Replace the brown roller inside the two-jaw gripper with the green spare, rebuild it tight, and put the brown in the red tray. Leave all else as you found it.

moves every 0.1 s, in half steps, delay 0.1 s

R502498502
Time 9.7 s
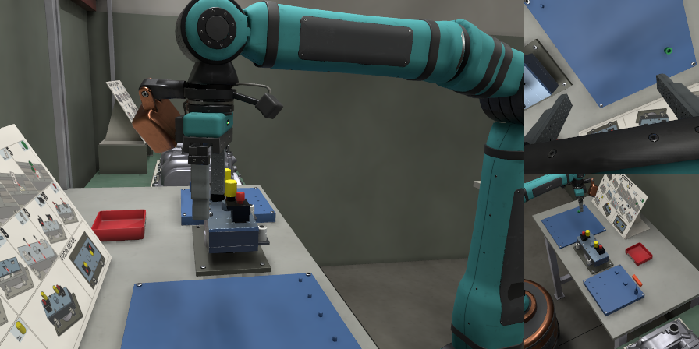C513 R484543392500600500493500400110

E510500
E536501
E569502
E595503
E602504
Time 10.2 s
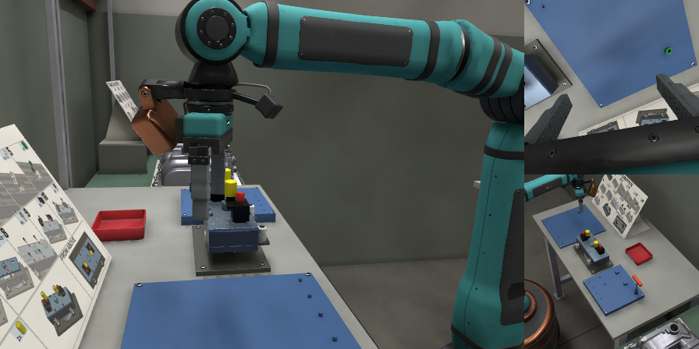C513 R484543392500600500493500400110

E587503
hold
hold
hold
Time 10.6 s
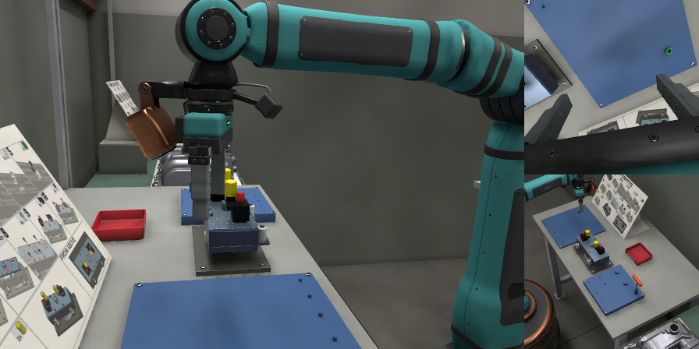C513 R484543392500600500493500400110

hold
hold
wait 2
R505494522500504500460
R509488545500510500460
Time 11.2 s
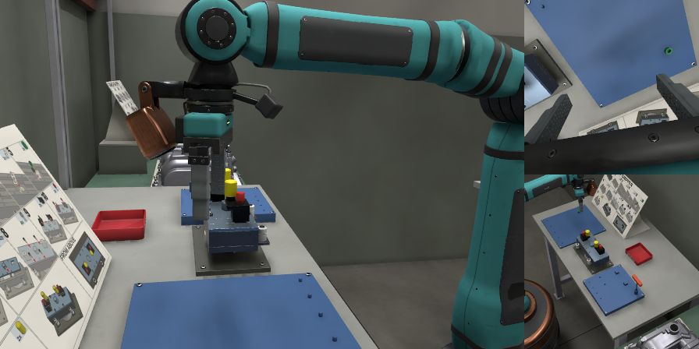C513 R484543392500600500493500400109

R516482577500518500460
R519478599500524500460
R522476612500528500461
R523474618500528502500
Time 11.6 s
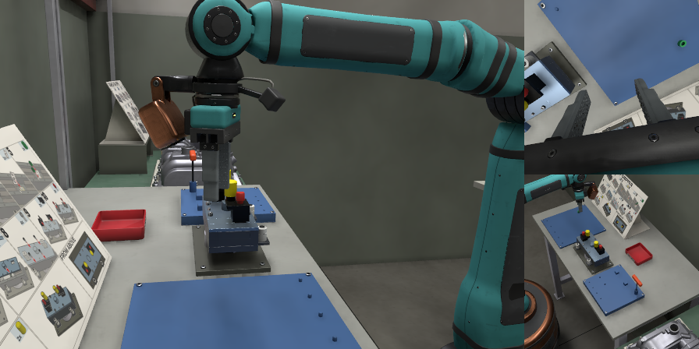C513 R486540405500600500482500402037

R522474618500528502500
R522476618502528500500
R522476617502528499500
R521476611502526499500
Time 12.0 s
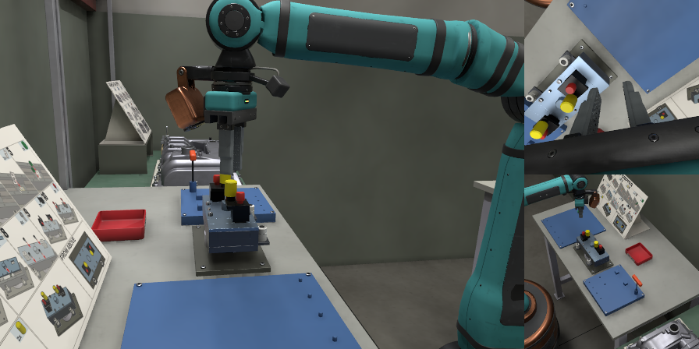C513 R490536426500600499465499406030

R520478593503522501500
R514484570502516499500
R508490540
R503494519502504499500
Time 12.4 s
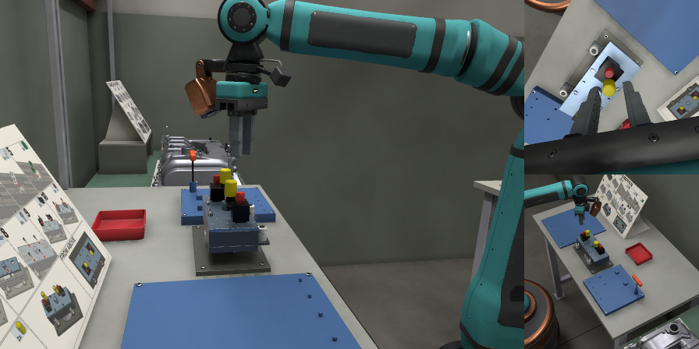C513 R493533442500600499454499411030

hold
hold
hold
hold
hold
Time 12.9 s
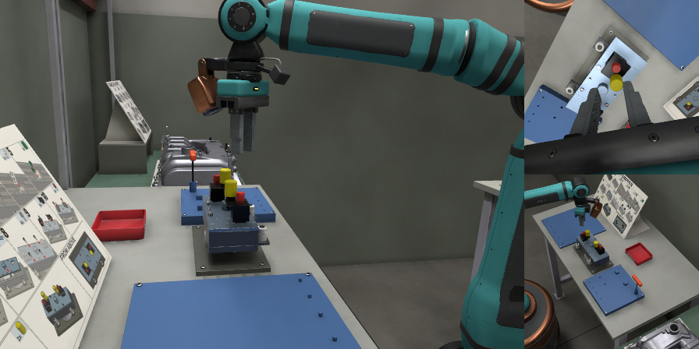C513 R493533443500600500453500412030

R504496500
hold
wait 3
R501516497
R499538494
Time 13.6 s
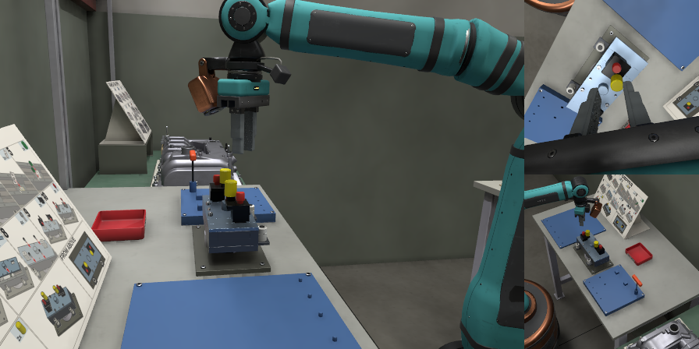C513 R493532443500600500453500412030

R499568489
R498584488
R499588489
R499580494
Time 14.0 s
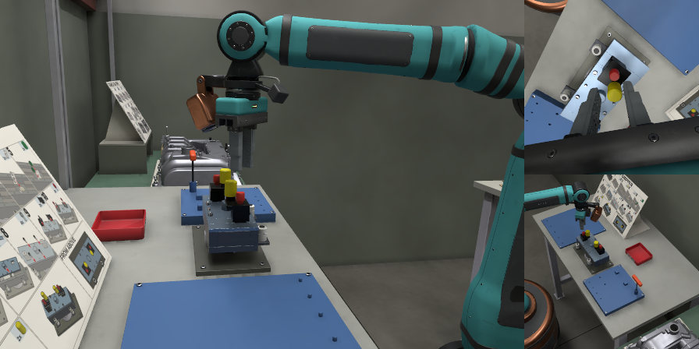C513 R492547441501600500453500412030

R501558497
R502538499
R502518499
hold
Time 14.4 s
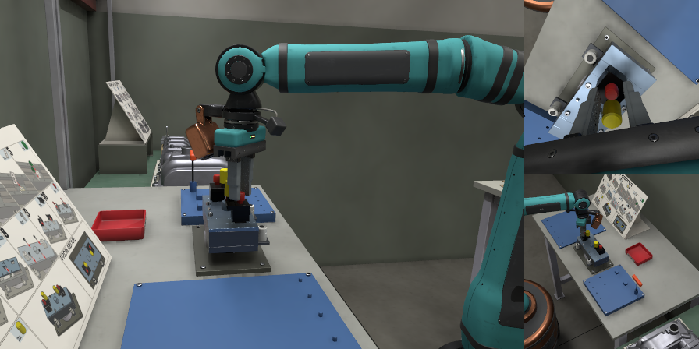C513 R492555441501600500453500412030

hold
hold
R503498501501500502470
hold
hold
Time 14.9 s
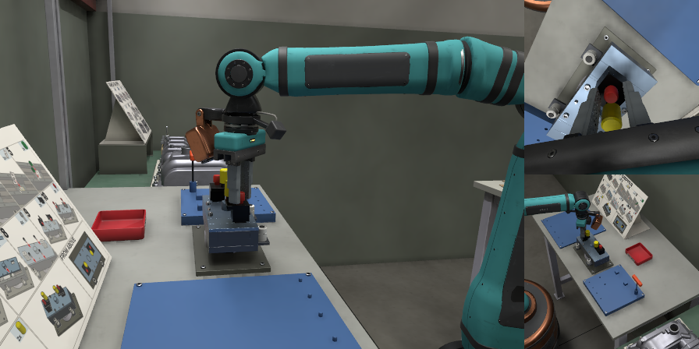C513 R492556441500600500453500412019

hold
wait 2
R502482499
R502466499
R502448499
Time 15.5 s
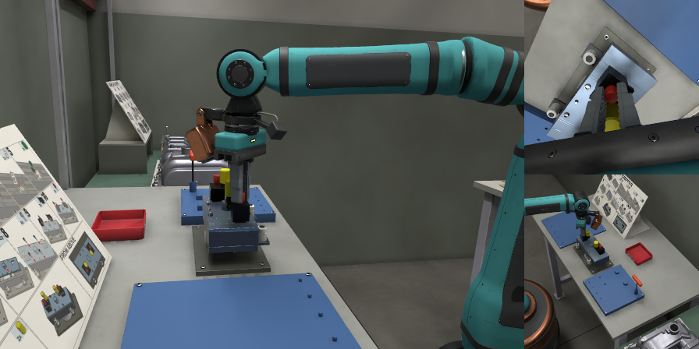C513 R492555441500600500453500412015

R503434501
R501426506
R501430518
R498442547
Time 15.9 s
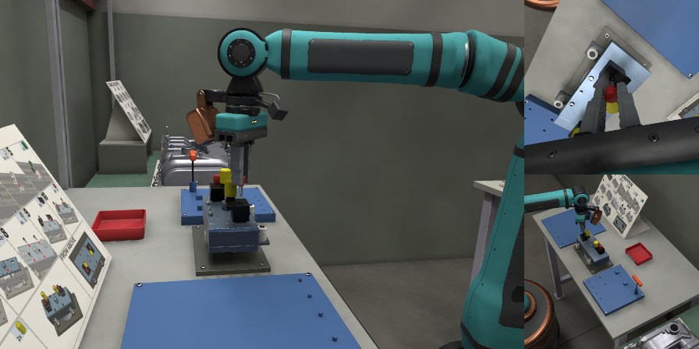C513 R492542442499600500453500412015

R497456579
R492474608
R490488626
R490504630
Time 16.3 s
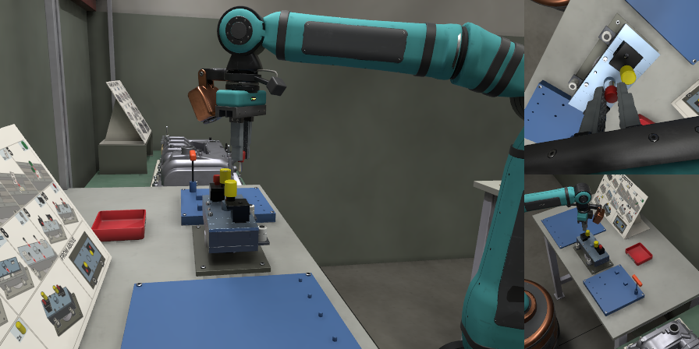C513 R491537455500600500453499412015

R490516630
R493534626
R491550623
R493566615
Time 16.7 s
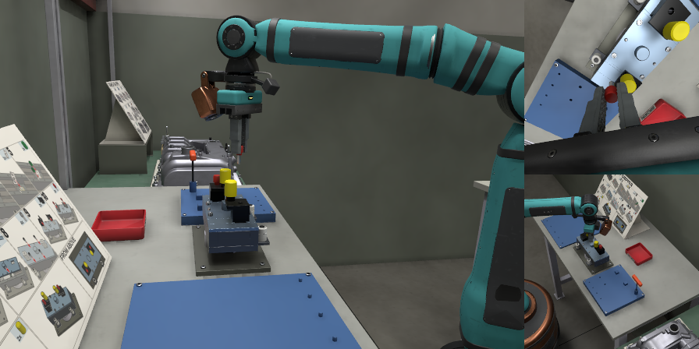C513 R489542481500600499453499412015

R491576607
R493584601
R494586599
R494590599500500500500
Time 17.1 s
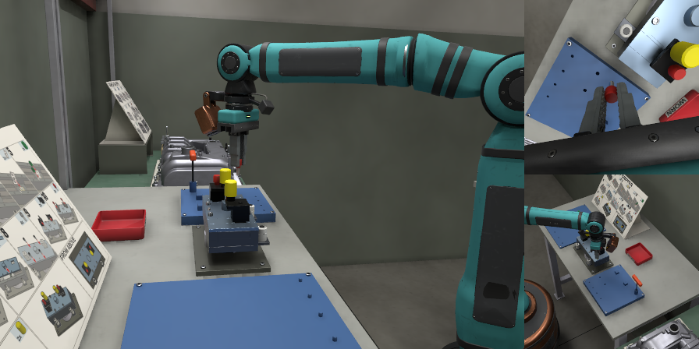C513 R487554497500600500453500412015

R494586594
R495574580
R497556558
R499532532
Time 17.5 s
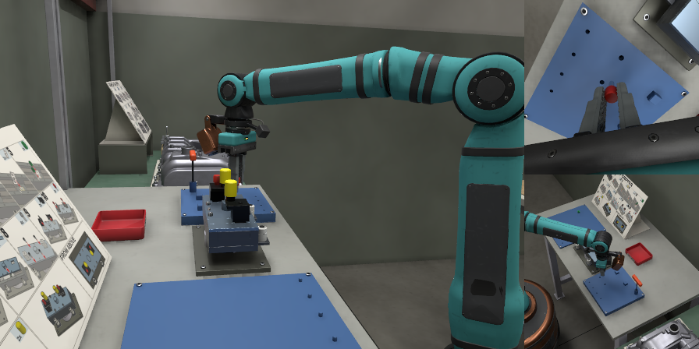C513 R486568513500600499453499412015

hold
R501502502
hold
hold
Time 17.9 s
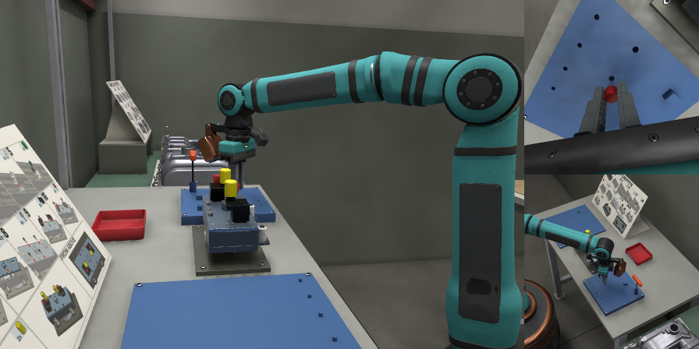C513 R486571516500600500453499412015

R502500499
R502504499
R502506499
R501508497
R501508497
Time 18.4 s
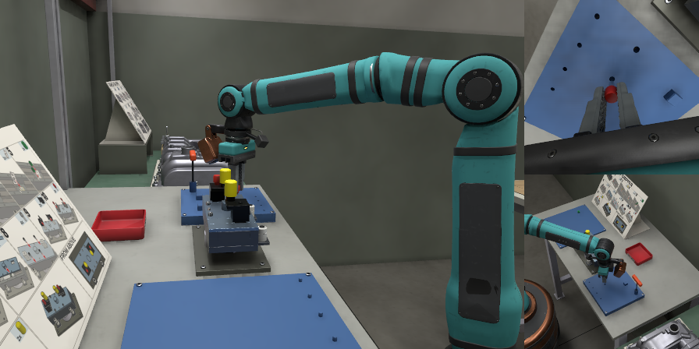C513 R486573516500600500453499412015

R501510497
R502510499
R502510499
R504510498
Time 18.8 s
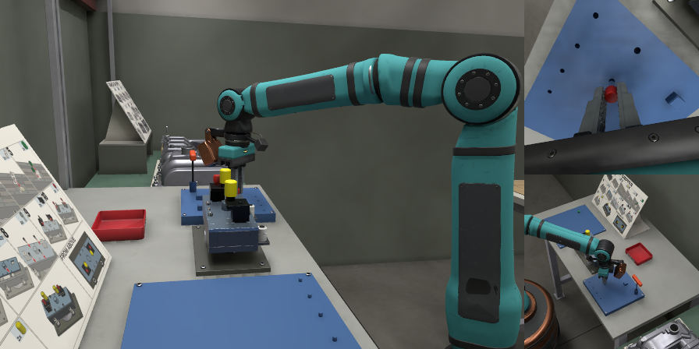C513 R485575516500600499453499412015

R503510496
R501510497
R502510499
R502510499
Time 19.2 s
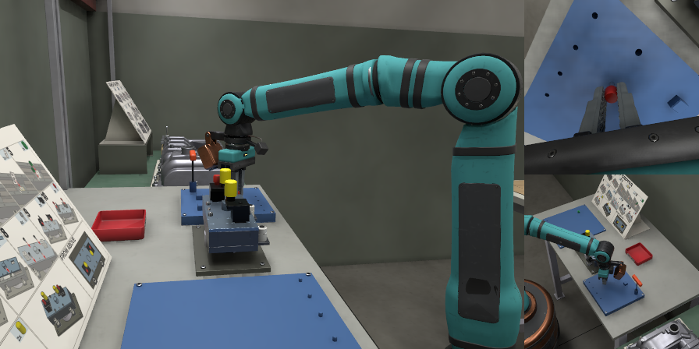C513 R485578516500600499453499412015

R504510498
R502510499
R501512497
R501508497
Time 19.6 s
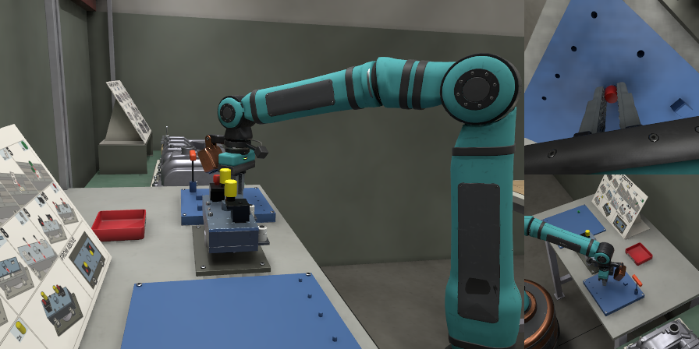C513 R486580516500600499453499412015

hold
R502498499
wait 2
R502498499502500499515
hold
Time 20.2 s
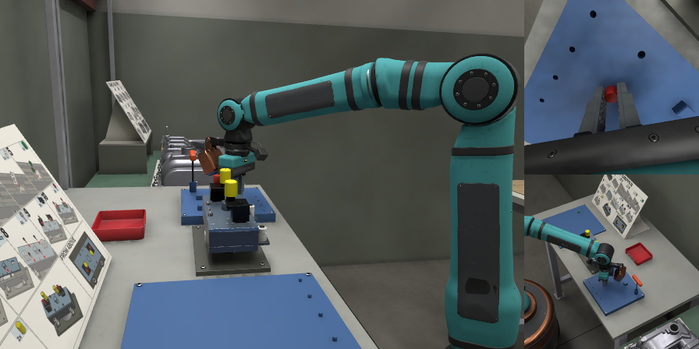C513 R486580516500600500453500412028

hold
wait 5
R503496496
hold
hold
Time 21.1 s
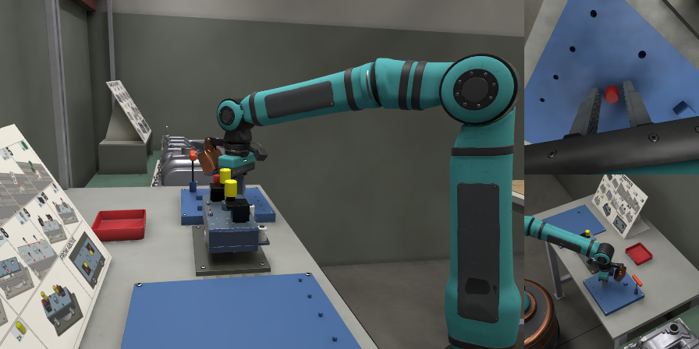C513 R486580516500600500453500412030

hold
R500474496
R499448489
R495418469
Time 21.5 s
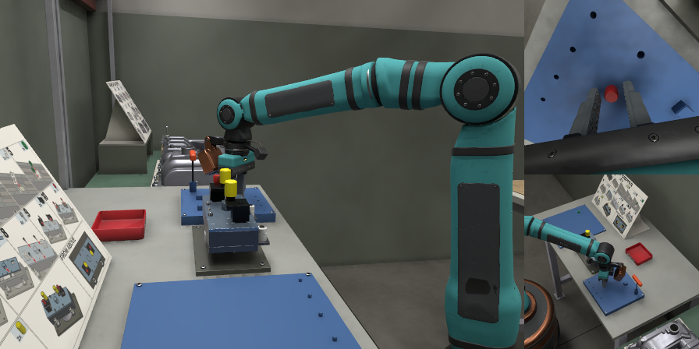C513 R485577516500600500453500412030

R493406445
R488402423
R486406410
R484412402
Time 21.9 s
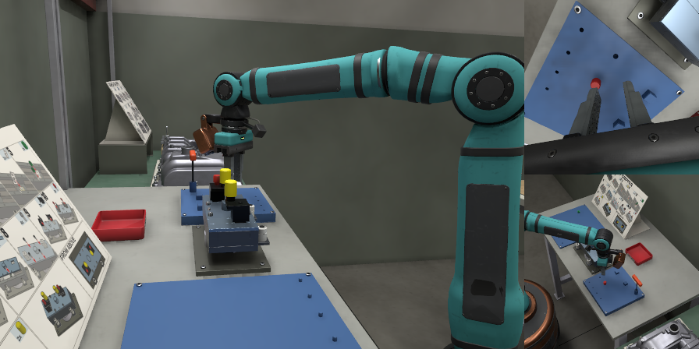C513 R483559502500600501453501412030

R482414399
R481418397498502501500
R481422397
R485440404
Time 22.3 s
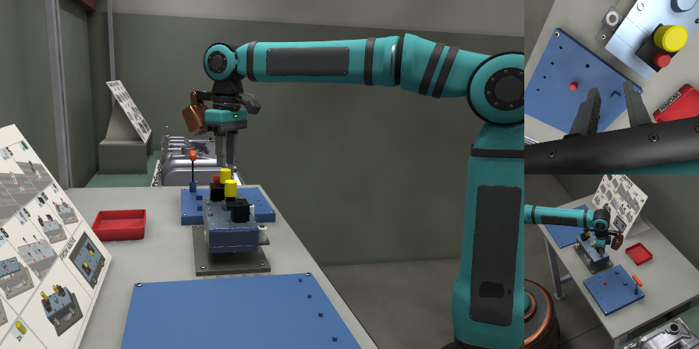C513 R479545484500600501452500412030

R485460415
R489490438
R493512458
R498518480
